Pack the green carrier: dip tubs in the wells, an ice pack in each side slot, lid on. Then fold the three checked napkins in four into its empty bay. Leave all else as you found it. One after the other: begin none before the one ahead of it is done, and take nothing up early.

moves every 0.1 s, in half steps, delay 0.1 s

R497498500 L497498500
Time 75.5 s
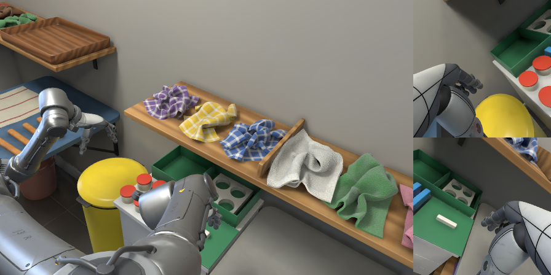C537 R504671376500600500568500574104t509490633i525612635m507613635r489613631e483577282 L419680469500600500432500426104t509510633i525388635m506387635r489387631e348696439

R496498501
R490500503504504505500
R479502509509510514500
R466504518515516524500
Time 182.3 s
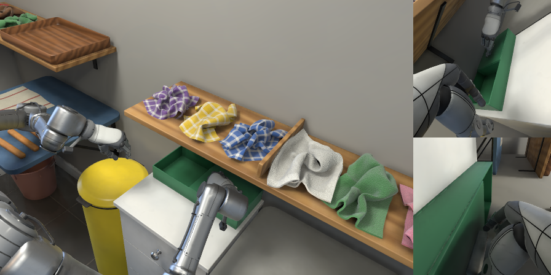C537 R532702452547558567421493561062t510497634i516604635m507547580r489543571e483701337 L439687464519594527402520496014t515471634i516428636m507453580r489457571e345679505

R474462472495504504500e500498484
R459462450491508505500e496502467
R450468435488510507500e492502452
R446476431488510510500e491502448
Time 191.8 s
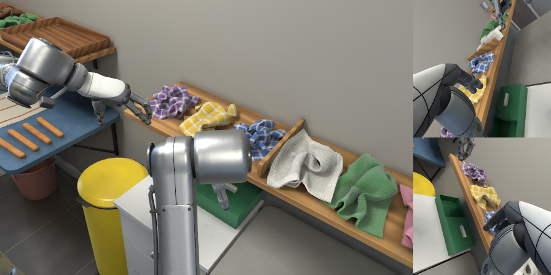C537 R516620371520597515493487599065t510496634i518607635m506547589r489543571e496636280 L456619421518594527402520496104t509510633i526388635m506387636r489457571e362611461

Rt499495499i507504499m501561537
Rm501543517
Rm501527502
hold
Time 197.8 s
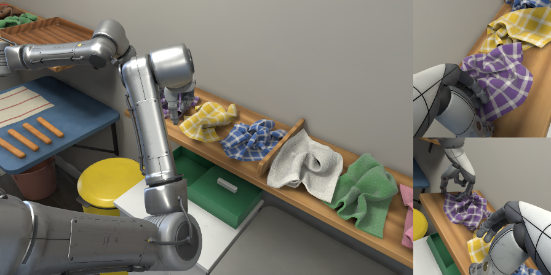C537 R489617432501600509513491599045t514520634i525581635m507581635r489543571e491629339 L463635479497600499407497464029t515472634i525427635m507426635r489457572e354603465

Lt501495500i500505500m500505500
L497502497t501496500i500504500m500504500
Lt501496500i500505500m500505500
Lt501496500i500505500m500505500
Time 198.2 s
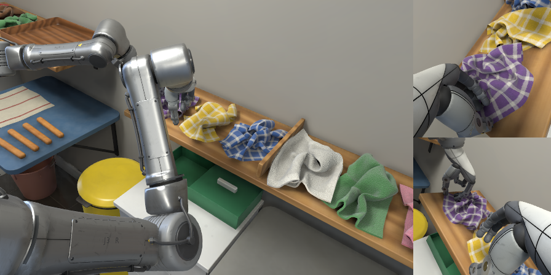C537 R489617432501600509513491599045t514520634i525581635m507581635r489543571e491629339 L463635479497600499407497464017t516466634i525433635m507433635r489457572e354603465

Lt501496500i500505500m500505500
Lt501496500i500505500m500505500
Lt501496500i500505500m500505500
Lt501496500i500505500m500505500
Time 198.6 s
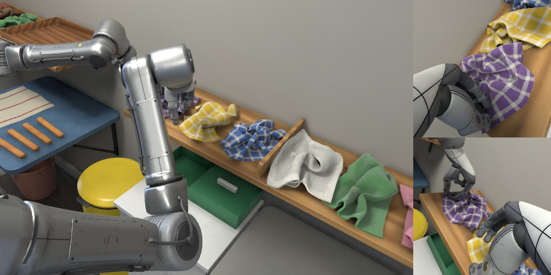C537 R489617432501600509513491599045t514520634i525581635m507581635r489543571e491629339 L463635479497600499407497464003t517460634i525440635m507440635r489457572e354603465

Lt501496500i500505500m500505500
Lt501496500i500505500m500505500
Lt501496500i500505500m500505500
Lt501496500i500505499m500505500
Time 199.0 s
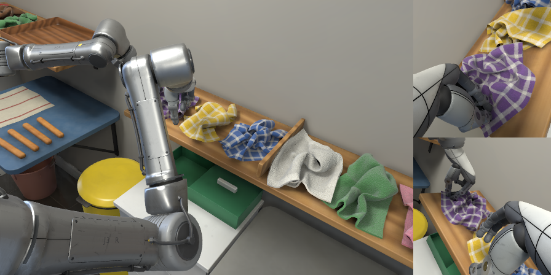C537 R489617432501600509513491599045t514520634i525581635m507581635r489543571e491629339 L463635479497600499407497464000t517457635i526446636m507446635r489457572e354603465

Lt501495500
Lt501494500
Lt501490497i498504499m499504498r500500499
Lt503474488i495513495m498512493r500500497
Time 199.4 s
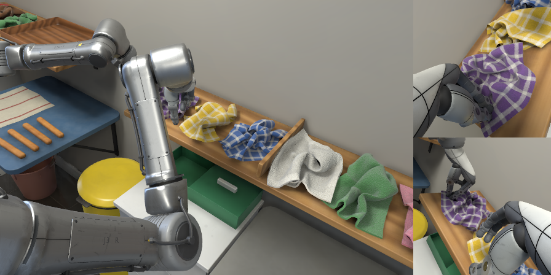C537 R489617432501600509513491599045t514520634i525581635m507581635r489543571e491629339 L463635479497600499407497464000t517455636i527446636m507448636r489457571e354603465

Lt505460478i493521490m497519488r500500497
Lt506458475i493523489m497520487r500500497
Lt506459475i493523488r500500497
Lt505461476m498511492r500500497
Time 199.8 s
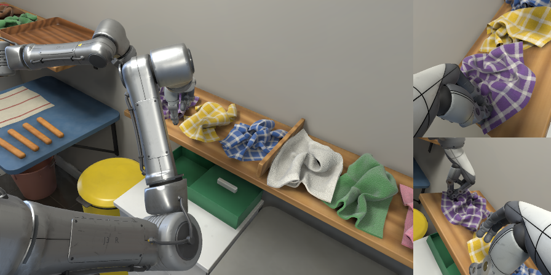C537 R489617432501600509513491599045t514520634i525581635m507581635r489543571e491629339 L463636479497600499407497464000t519449633i527445636m505465625r489457567e354603465

Lt505463477m500502499r500500497
Lt505464478i491524488r500499497
Lt505464478r500499497
Lt505464478r500499497
